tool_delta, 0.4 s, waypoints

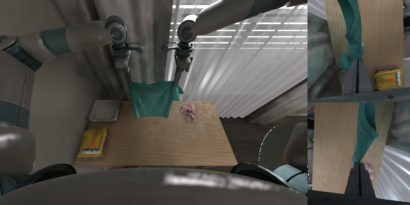R 128 409 434, 0 100 0, -1 0 100, 2. L -136 411 432, 0 100 0, 1 0 -100, 3. Base. Head 0 54. Camera 1657, 0 82 58, 100 0 0

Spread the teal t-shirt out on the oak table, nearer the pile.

R496550509500500500498 L498450508500500500499 B500500500
